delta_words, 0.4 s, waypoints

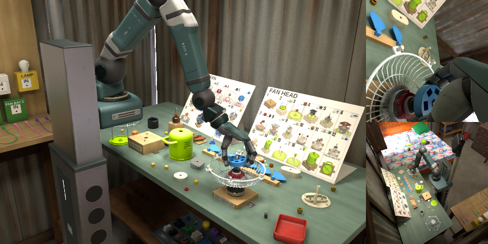R 177 488 973, -2 94 -33, 100 0 -4, 48, tips 15 14 124, 21 75 125, 4 79 125. Base. Camera 615, 0 33 94, 100 0 0

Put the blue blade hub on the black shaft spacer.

R right 1 down 3 tipaway 0 close 20t501507500i500496500m500496500
